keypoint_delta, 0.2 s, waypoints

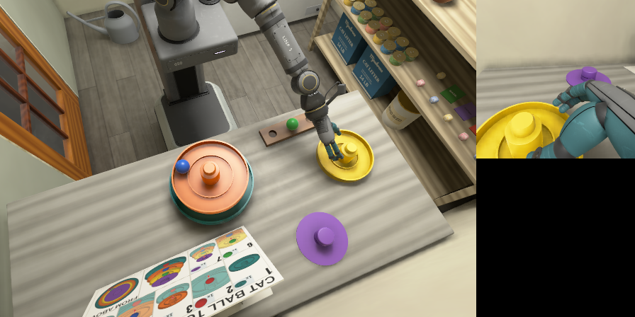R 321 720 360, 68 73 -9, -13 0 -99, 67, tips 12 -1 104, 18 79 105, 3 79 105. Base. Camera 1598, 3 92 40, 100 -3 0

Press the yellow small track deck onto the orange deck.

R526522497499501506498502497t500500500i500500500m500500500
